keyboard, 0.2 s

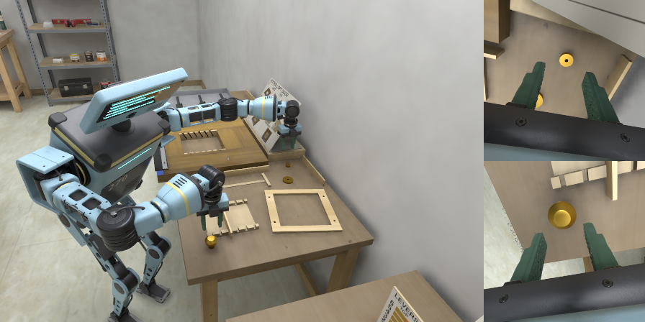R -78 800 813, 0 100 0, 95 0 30, 46. L 263 798 1386, 0 100 -1, 95 0 31, 46. Base. Camera 1712, 2 54 84, 100 -4 0

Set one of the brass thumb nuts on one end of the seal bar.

L> d4 f17 s5 q2
